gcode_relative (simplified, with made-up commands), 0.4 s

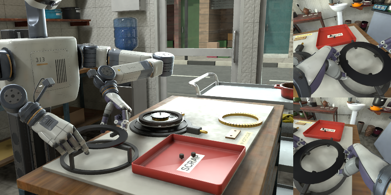R 489 -145 70, -3 53 -85, 100 6 0, 37, tips 13 12 125, 14 83 127, 6 44 70, -10 40 62, -22 40 57. L 459 17 70, 14 -51 -85, -96 -28 1, 41, tips 13 -8 125, 14 -85 126, 6 -43 70, -10 -40 62, -21 -39 56. Base. Camera 1190 -592 406, -67 71 -23, 73 68 -3

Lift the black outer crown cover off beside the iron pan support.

T1 G91 G1 X0.7 Y-8.8 Z22.2 A0.0 B0.0 C0.0 S48.7
T1 M100 (thumb) -0.3 -14.7 -0.7
T1 M100 (index) -0.8 13.2 -0.5
T1 M100 (middle) 0.0 0.1 3.5
T1 M100 (ring) 0.0 0.0 2.9
T1 M100 (little) -0.2 0.0 2.1
T2 G91 G1 X-2.4 Y10.2 Z21.9 A0.0 B0.0 C0.0 S57.1
T2 M100 (thumb) -1.0 18.0 -1.9
T2 M100 (index) -1.3 -19.0 -1.4
T2 M100 (middle) 0.0 -0.1 3.4
T2 M100 (ring) 0.1 -0.2 2.8
T2 M100 (little) -0.4 0.0 3.8
